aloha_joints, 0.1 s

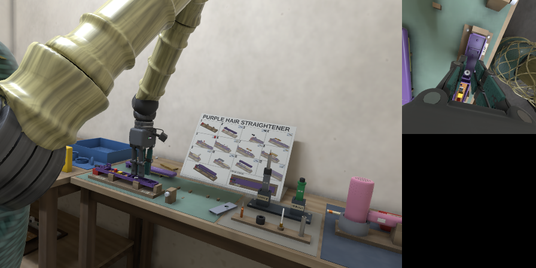R joints 142 10 37 120 -46 -42 149, 587 -4 73, 0 -1 -100, -100 -7 0, 21. Torso joints 491. Base. Camera -101 -634 368, 85 50 -16, 52 -85 10
[2.480, 0.178, 0.638, 2.096, -0.804, -0.740, 2.605, 0.18, 0.491, 0.000, 0.000, 0.000]

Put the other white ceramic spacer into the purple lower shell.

[2.467, 0.175, 0.669, 2.014, -0.764, -0.809, 2.572, 0.18, 0.491, 0.000, 0.000, 0.000]
